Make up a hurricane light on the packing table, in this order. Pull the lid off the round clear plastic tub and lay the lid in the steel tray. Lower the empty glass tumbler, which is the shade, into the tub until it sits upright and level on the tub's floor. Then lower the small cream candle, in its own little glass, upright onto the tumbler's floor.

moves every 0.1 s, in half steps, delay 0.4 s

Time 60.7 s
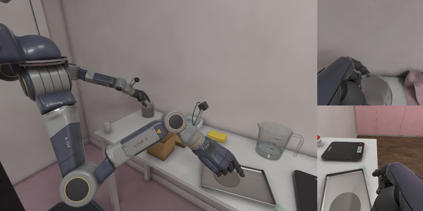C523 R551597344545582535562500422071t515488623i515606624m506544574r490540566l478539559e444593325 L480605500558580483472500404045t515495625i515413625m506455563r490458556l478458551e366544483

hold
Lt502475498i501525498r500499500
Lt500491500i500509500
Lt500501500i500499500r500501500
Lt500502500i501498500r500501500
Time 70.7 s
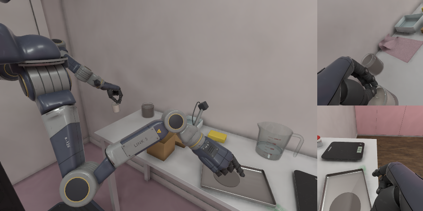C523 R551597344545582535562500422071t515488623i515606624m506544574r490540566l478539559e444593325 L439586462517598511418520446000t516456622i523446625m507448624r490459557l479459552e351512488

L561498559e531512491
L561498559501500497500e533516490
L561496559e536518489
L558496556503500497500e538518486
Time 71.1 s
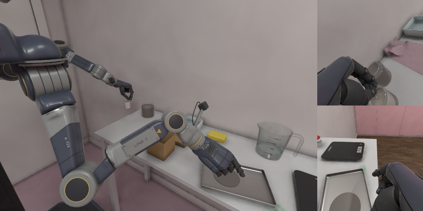C523 R551597344545582535562500422071t515488623i515606624m506544574r490540566l478539559e444593325 L454585475517598512418521446000t516456622i523446625m507448624r490458557l478459551e355514487

L555496553e539520484
L549498546501500497500e539524484
L542498540e534522483
L535498532501500497500e533522484
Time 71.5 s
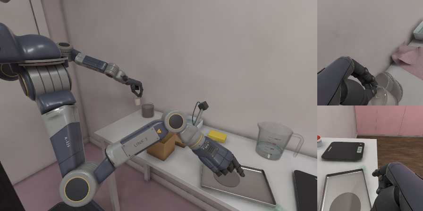C523 R551597344545582535562500422071t515488623i515606624m506544574r490540566l478539559e444592325 L468585488518598512419522446000t516456622i523446625m507448624r490458556l478458551e362517485

L527496527e525520487
L514496516e517508489
Le507504495
hold
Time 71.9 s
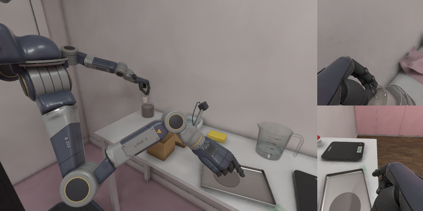C523 R551597344545582535562500422071t515488623i515606624m506544574r490540566l478539559e444593325 L479585498519597513419523447000t516456622i523446625m507448624r490458556l478458550e370521481

L496498499
hold
L496508499501498497500
L492520501
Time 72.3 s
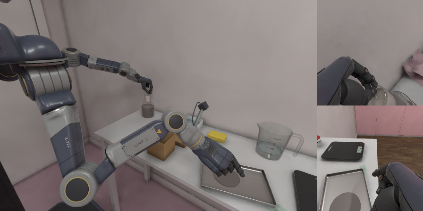C523 R551597344545582535562500422071t515488623i515606624m506544574r490540566l478539559e444593325 L483585501520597513419524447000t516456622i523446625m507448624r490458556l478458550e374523479

L490534501t504463476m498519488r500499500
L492544503501500497500
L496550499
L495552498501500497500e511526494
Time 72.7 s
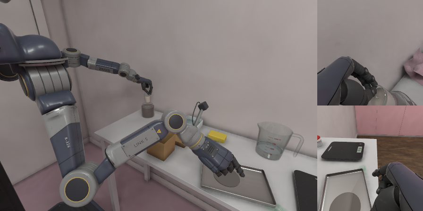C523 R551597344545582535562500422071t515488623i515606624m506544574r490540566l478539559e444593325 L483587501521597514419525446000t516456622i523446625m507448624r490458556l478458550e374524480

L497544497
L497534499
L496528499
L497524497
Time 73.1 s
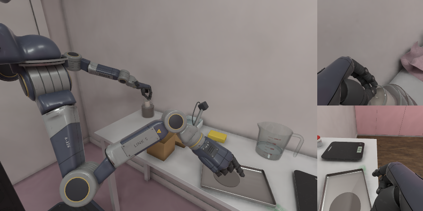C523 R551597344545582535562500422071t515488623i515606624m506544574r490540566l478539559e444593325 L482597502522596515420526446000t516456622i523446625m506448624r490457556l478458550e374529480

L497518497
L497512499
L496510501
L496510499
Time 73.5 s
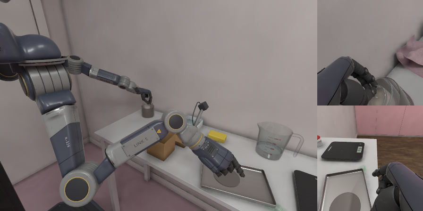C523 R551597344545582535562500422071t515488623i515606624m506544574r490540566l478539559e444592325 L482605502522596515420527446000t516456622i523446625m506448624r490457556l478458550e375534479

L496506499
Lt503463476i495522488m499518488
hold
hold
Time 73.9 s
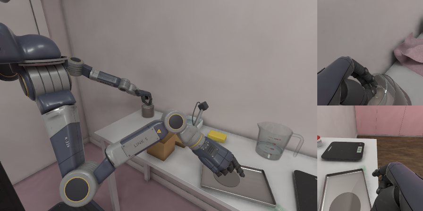C523 R551597344545582535562500422071t515488623i515606624m506544574r490540566l478539559e444592325 L482608502522596515420527447000t516456622i523446625m506449624r490457556l478458550e375537478

hold
Lt501473485i496515493m499513492
L496498499t500492497i499504499m500504498
L495496498t500501500i500499500m499499500
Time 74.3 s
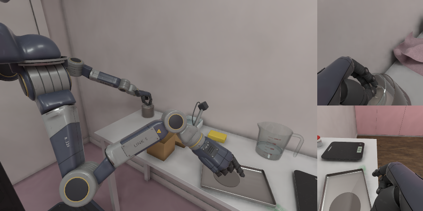C523 R551597344545582535562500422071t515488623i515606624m506544574r490540566l478539559e444592325 L482609502523596515420527447000t515456622i524447625m506448624r490457556l478458550e375537478

L497494497t499502500i499498500m499499500
L497492499m499499499
L496490499
L496486499
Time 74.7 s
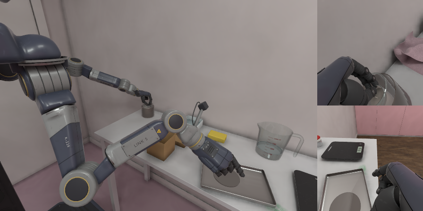C523 R551597344545582535562500422071t515488623i515606624m506544574r490540566l478539559e444592325 L481609502523596515420527447000t516457622i525446626m507447625r490457556l478458550e375537478

L497482499
L497472497e501480502
L495460498e499472504
L493446498t500502501i500499500m500499501r500500503l500501501e490466508
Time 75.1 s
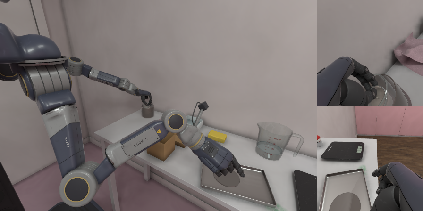C523 R551597344545582535562500422071t515488623i515606624m506544574r490540566l478539559e444592325 L481607502522596515420527447000t515459623i524444626m506445624r490457556l478458550e375536479

L485434499501498497500t500508502i500494500m501493501r500501504l501502505e483462512
L462430501504498494500t500517502i500486500m501485501r500504505l501503505e458454524
L437434501506496492500t500523501i500479500m501478501r500502506l501502506e433456533
L416444503509494488500t500519500i500482500m500482500r500500504e419468535
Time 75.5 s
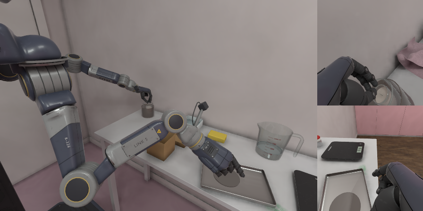C523 R551597344545582535562500422071t515488623i515606624m506544574r490540566l478539559e444593325 L481600501522596515420527446000t515459622i524444625m505446624r490457556l478458550e374532479

L408452503510494486500t500512500m500489500r500499503l500500503e408480533
L406458504508496487500r500500502e403484526
L408460505509496488500l500500502e405488519
L419464506509494488500e417496513
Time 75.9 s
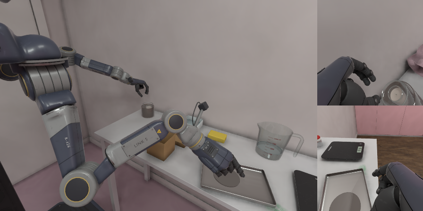C523 R551597344545582535562500422071t515488623i515606624m506544574r490540566l478539559e444593325 L472586502527594519423533446035t515478625i524427626m507428625r490460563l479461557e365522485

L431470503507496489500r500500501e428498507
L446478503506498492500
L460482502504498494500
L478490499
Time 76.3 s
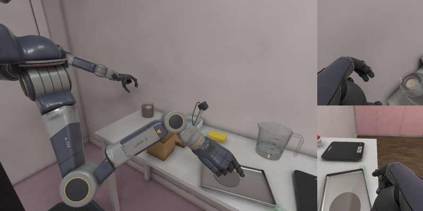C523 R551597344545582535562500422071t515488623i515606624m506544574r490540566l478539559e444593325 L452576503535589527429545446050t515486624i524421625m506421625r490459565l478461559e343518491

hold
L497500499
hold
hold
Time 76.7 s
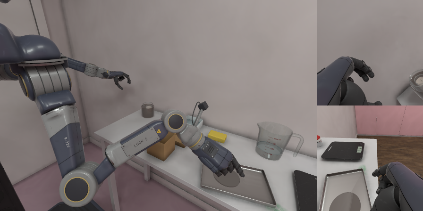C523 R551597344545582535562500422071t515488623i515606624m506544574r490540566l478539559e444593325 L442571504540586532433551446050t515486624i524421625m506421625r490459566l478461560e330519491

hold
hold
hold
hold
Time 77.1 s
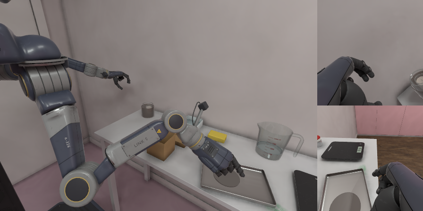C523 R551597344545582535562500422071t515488623i515606624m506544574r490540566l478539559e444593325 L442571504540586531433551446050t515486624i524421625m506421625r490459566l478461560e329518491

hold
hold
hold
hold
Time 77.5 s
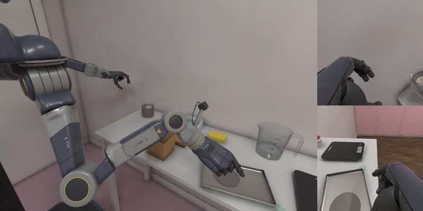C523 R551597344545582535562500422071t515488623i515606624m506544574r490540566l478539559e444593325 L441571504540586531433551446050t515486624i524421625m506421625r490459566l478461560e329518491

done
